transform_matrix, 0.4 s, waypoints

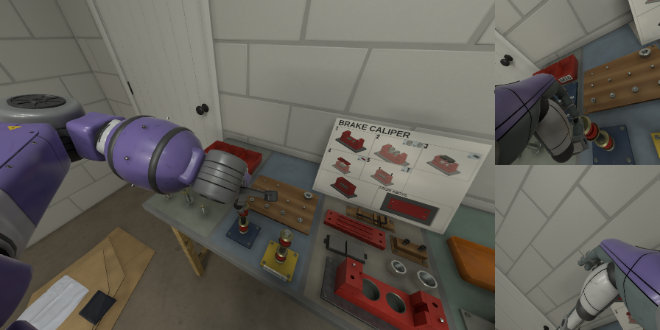R 459 -226 468, 37 92 -9, 91 -35 21, 96, tips 15 -12 123, 21 106 124, 4 106 125, -13 107 122. L 411 137 150, 0 0 -100, -98 -22 1, 4, tips 18 -33 106, 19 -59 108, 7 -45 62, -10 -43 55. Base. Camera 142 28 523, 73 26 -63, 33 -94 0
right matrix: -0.165 0.914 0.371 0.459 0.163 -0.346 0.924 -0.226 0.973 0.213 -0.092 0.468; gripper: 0.096; thumb: 0.015 -0.012 0.123; index: 0.021 0.106 0.124; middle: 0.004 0.106 0.125; ring: -0.013 0.107 0.122
left matrix: 0.220 -0.975 -0.005 0.411 -0.975 -0.220 -0.002 0.137 0.001 0.005 -1.000 0.150; gripper: 0.004; thumb: 0.018 -0.033 0.106; index: 0.019 -0.059 0.108; middle: 0.007 -0.045 0.062; ring: -0.010 -0.043 0.055
base: 0.000 0.000 0.000

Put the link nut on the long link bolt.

right matrix: -0.166 0.914 0.371 0.459 0.163 -0.346 0.924 -0.226 0.973 0.214 -0.092 0.468
left matrix: -0.524 -0.852 -0.009 0.413 -0.852 0.524 0.000 0.137 0.005 0.008 -1.000 0.149; gripper: 0.000; thumb: 0.019 -0.039 0.104; index: 0.020 -0.051 0.104
